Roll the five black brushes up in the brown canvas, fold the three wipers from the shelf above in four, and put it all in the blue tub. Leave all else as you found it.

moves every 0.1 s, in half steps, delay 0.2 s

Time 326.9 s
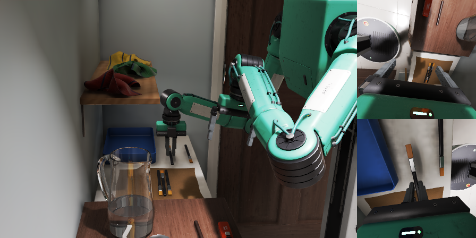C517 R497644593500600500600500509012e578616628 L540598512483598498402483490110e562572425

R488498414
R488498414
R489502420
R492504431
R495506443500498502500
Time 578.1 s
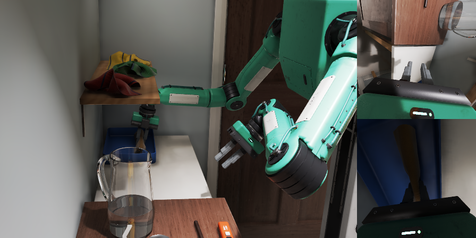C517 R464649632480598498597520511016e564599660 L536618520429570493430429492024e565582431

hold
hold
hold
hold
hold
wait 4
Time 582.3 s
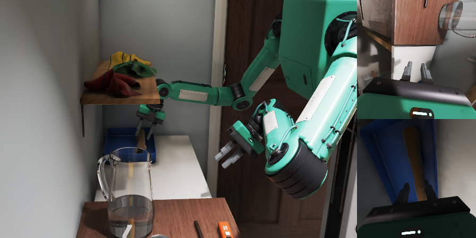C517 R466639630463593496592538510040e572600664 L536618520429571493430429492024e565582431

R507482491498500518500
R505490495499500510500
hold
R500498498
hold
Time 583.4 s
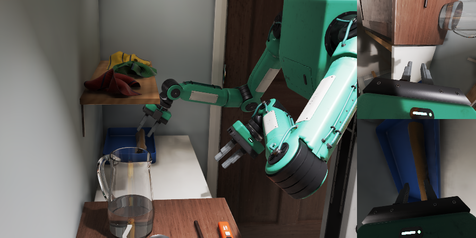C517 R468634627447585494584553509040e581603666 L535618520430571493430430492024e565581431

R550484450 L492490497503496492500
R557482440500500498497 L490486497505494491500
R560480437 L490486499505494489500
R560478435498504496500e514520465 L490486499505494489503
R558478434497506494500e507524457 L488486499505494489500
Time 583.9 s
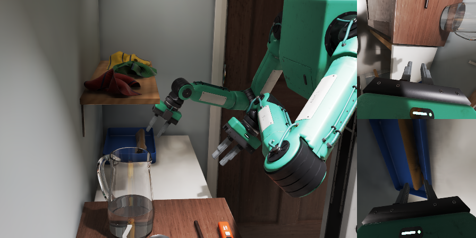C517 R480630615447585494584553509037e587606663 L533616520435576493425435487024e564580431

R556476434497508492496e501522454 L486486496506494487504
R554474434497510492500e494522449 L486486496508492485500
R550474433495510489500e489522442 L486484498508490485500
R548472433493512487500 L484484498508490485500
R544470437493514489500 L484484500508490485500
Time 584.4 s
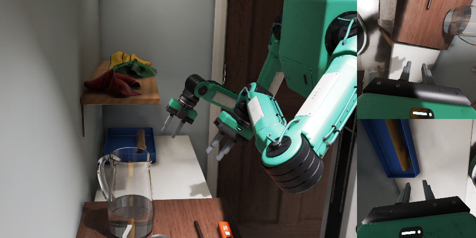C517 R495624597452588496588548502033e589612652 L529612519446584494419446479029e562578430

R537466440493518489500 L484486500506490485500
R533464443493520487497 L484486500506490485500
R524460448491524487500 L482486502508488483500
R516460452491524489500e432484482 L480486502508488483500
R511462459491522491500e370438575 L484486502506490485500
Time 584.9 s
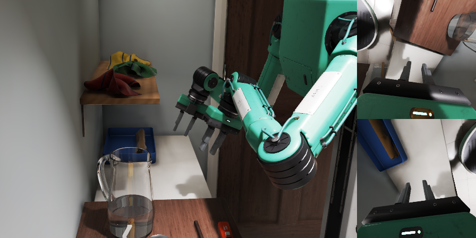C517 R506615580461592496591538486030e584617634 L524609519460591495414460468029e559576432

R507470475493522491500e366418597 L486490502503492488500
R506478487495518493500e406434559 L489492505503492490500
R507484489495510495500e442456529 L496492502503494494500
R507490493496504496500e472478515
R504494498498502498500
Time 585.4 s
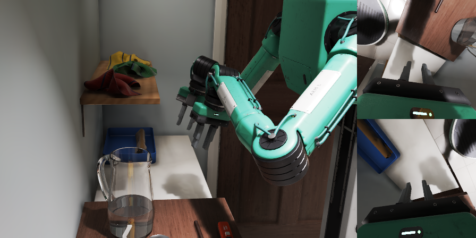C517 R508606570468595498589529465030e558604643 L520606520473596497413474457029e557575434

L502500500500500500500
hold
R500500500
hold
R502496500 L502494500
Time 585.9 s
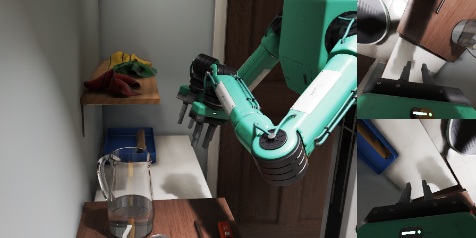C517 R509605569470595497589527462030e555601645 L519606520474597497413476456029e557575434

R502488500e498490500 L502488500e498488500
R502478500e498478500 L502478502e498478500
R502468500e500466500 L502468500e500468500
R502460500e498460500 L502460500e500460500
R502452500e496456498 L502452500e498456500
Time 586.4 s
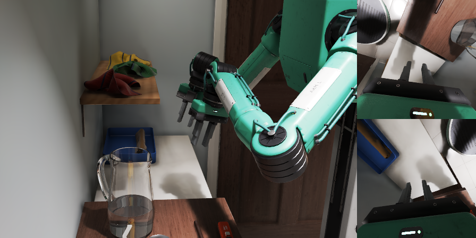C517 R509603569470595497589527462030e554599645 L519603520474597497413475456029e556573434

R502446500e495456495 L502446500e496454502
R502450500e496456498 L502450500e498456502
R502454500e496456500 L502454500e498456500
R502460502e500458502 L502460500e500460500
R502460502e500460500 L502458500e500460500
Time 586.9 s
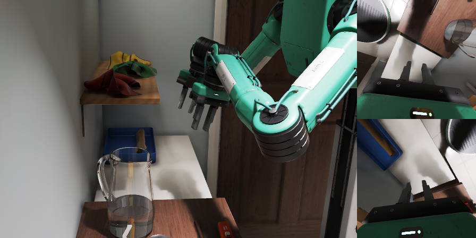C517 R509590569470595497589527462030e554587644 L519590520474597497413476456029e556561434

R502458500e498460498 L502458500e500460500
R504458500e498460500 L502458500e500460500
R504462500e500460500 L502462500e500462500
R502460500e500460500 L502460500e500460500
R502458500e498458498 L502458500e500458500
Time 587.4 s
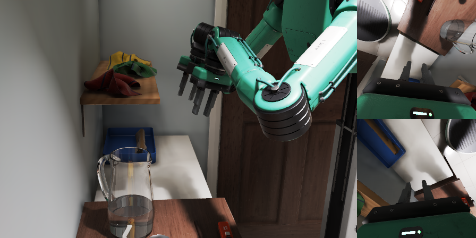C517 R509579569470595497589527462030e554576644 L519579520474597497413475456029e556550434

R502456500e498458500 L502456500e500458500
R502458500e498458500 L502458502e500460500
R502460500e500458500 L502460502e500460500
R502460502e500458500 L502460500e500458500
R502456502e498458500 L502456500e500458500
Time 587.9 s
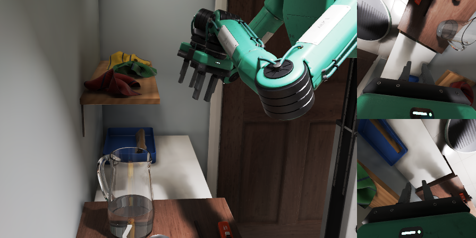C517 R509568569470595497589527462030e554565644 L519568520474597497413475456029e556539434

R502458500e498458498 L502458500e500458500
R502458498e500458498 L504460500e500458500
R504464500e502458500 L502464500e502460498
R504472500e504464504 L502472500e504466498
R502484500e502478502 L504482500e502480498
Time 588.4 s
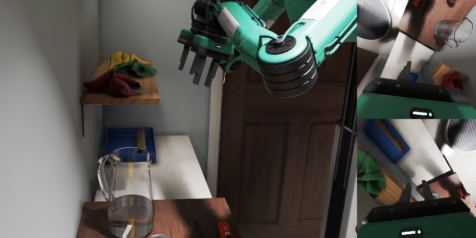C517 R509557569470595497589527462030e554554644 L519557520474597497413475456029e556527434

R502492500e500492498
hold
hold
hold
hold
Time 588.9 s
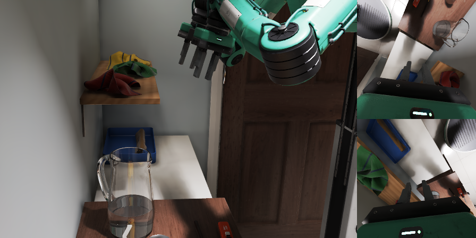C517 R509553569470595497589527462030e555549645 L519553520474597497413475456029e557522434

R496498500500502498500 L490498501500498498500
R488498497500504496500e485492494 L474498501501496494500
R480498496499504494500e475486493 L458498501503496492500
R472498495499506492500e469482492 L443496501503494490500
R467496492499508488500e463478486 L427496501503492488500
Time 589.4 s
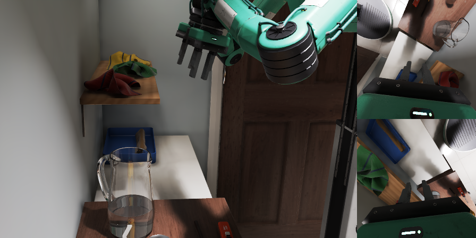C517 R507553568472596497588525461030e553548644 L515553520477597497414478455029e555522435

R461496489500510486500e460474483 L417496502504490486500
R457498489500510486500e453464490 L413500502504490486500
R453500486498510484497e446454498 L413504502504492486500
R449502488498510484497e442446497 L413510500501492488500
R447504490500510484500e446444496 L418514498501492490500
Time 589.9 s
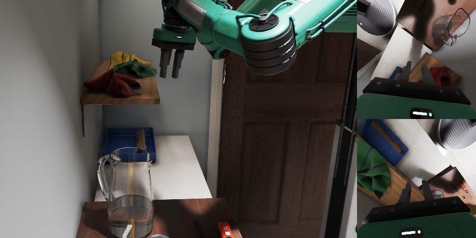C517 R496553565484599499587514453030e543541641 L493554520490600499415491447029e548519442

R451504490500510486500e453448490 L430514500501494492500
R457502491499508488500e461456489 L444516499
R469502492501506492500e471468489 L458512497500498498500
R480500496501504494500e479476489 L472506497500498498500
R490498497e489486495 L486502498
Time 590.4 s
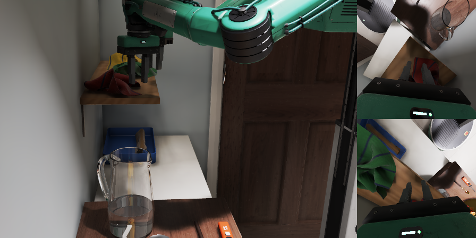C517 R482555563498600500584502446027e530528640 L473558520499600500418499443029e539515453

hold
hold
hold
hold
hold
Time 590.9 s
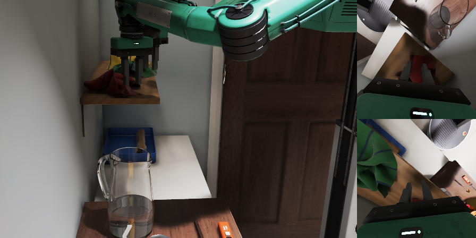C517 R480555562500600500583500445027e527524639 L470559520500600500418500443029e537514455

R502498500500502500500
L504498498
hold
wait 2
L502504500
L502512500
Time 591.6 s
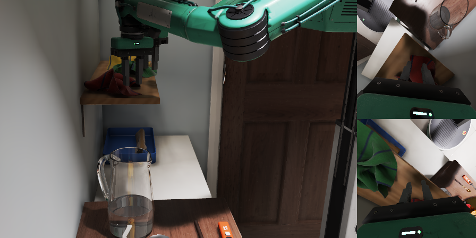C517 R479555562500600500583500444027e527525639 L470559520500600500418500443029e538514455

L504520498
L506526499
L506524499
L504516500
L502506500
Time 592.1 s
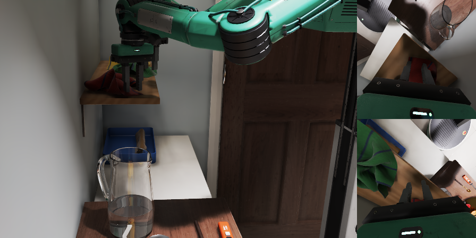C517 R479555562500600500583500444027e527525639 L471564519500600500418500442029e539516455

L502500500500500500497
L502500500500500500496
hold
L502500500500500500503
hold
hold
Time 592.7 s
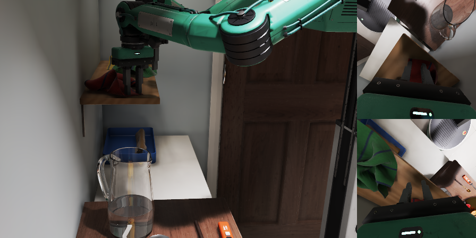C517 R480555562500600500583500444027e527525639 L471566520500600500418500443025e539517456

hold
hold
hold
L504502500
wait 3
L502502498500500500496
hold
hold
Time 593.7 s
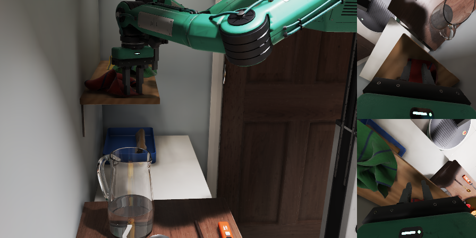C517 R480555562500600500583500444027e527525639 L471566520500600500418500442027e539517456

L502504500
L502504500500500500497
hold
L502502498500500500496
hold
L504502498500500500496
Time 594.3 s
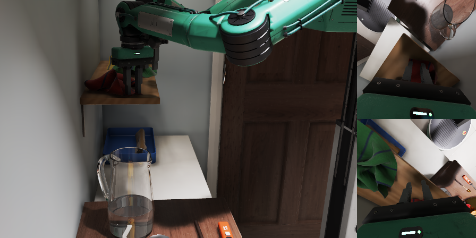C517 R480555562500600500583500444027e527525639 L471566520500600500418500443018e539517456

hold
L502504498500500500496
hold
L502502498500500500497
hold
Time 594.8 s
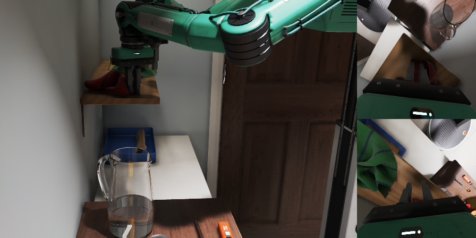C517 R480555562500600500583500444027e527525639 L471566520500600500418500443012e539517456

L502504498500500500497
hold
L504502498
hold
hold
L504504498
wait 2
R500498496 L502498498
R499500492e490486499 L505490495500504500500
R498500486e484480496 L505484491500508500497
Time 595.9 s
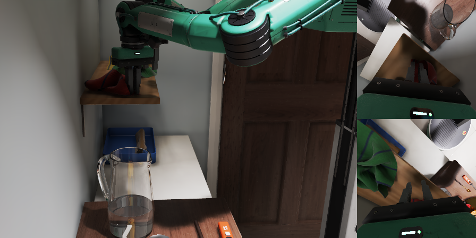C517 R480555562500600500583500444027e527525639 L471566520500600500418500443010e539517456

R494498483500498500500e483480490 L506480485500512502497
R493496475e480474486 L509474479500516502500
R491498473500498500500e476468481 L511474473500520500500
R487498470500498502500e479476473 L512480467500524500500
R486498468500498502500 L512486467500526500500
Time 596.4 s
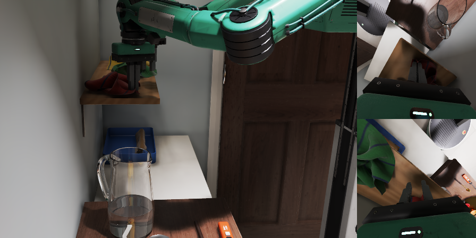C517 R478556558500600500583500445027e524520637 L472562516499600500413500450002e540515452

R487498470500498500500 L510488469500524500500
R490498479500498500500 L509488473498520500500
R494498485 L508492481498516500500
R497498490500498500500 L507494489500510500500
R498498496 L504496496500504500500
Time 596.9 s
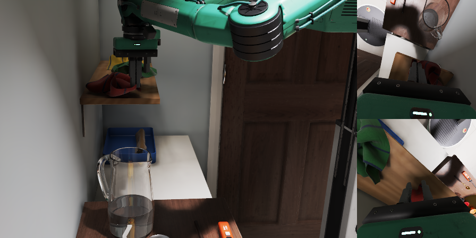C517 R474556550500600500585500447027e520516630 L474558508500600500404500470002e542512444

L502496500500502500500
L502498500
hold
hold
hold
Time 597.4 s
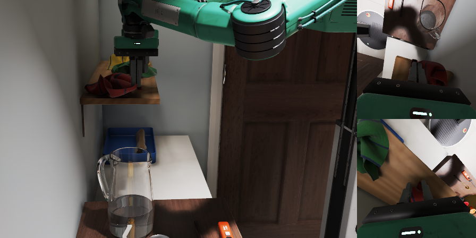C517 R473555549500600501585500447027e519516628 L474557506500600500403500475002e543512442

hold
R506498503
hold
hold
hold
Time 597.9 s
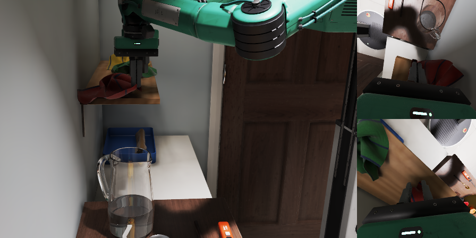C517 R473555549500600501585500447027e519516629 L474558506500600500403500475002e543512442

R502500498500494502500
R503504494498486502500
R503506492498478500500
R503508490500474500500
R502508486500472500500
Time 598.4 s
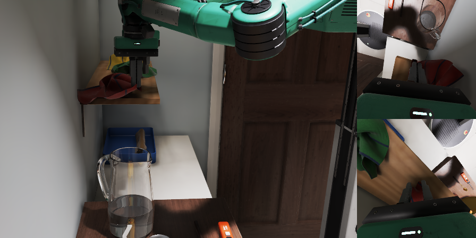C517 R473556548500600500589500454027e519516629 L474558506500600500403500475002e543512442

R502510486500470500500
R503510488500470500500
R503510488500470502500
R501512488500472502500
R499514490500472500500
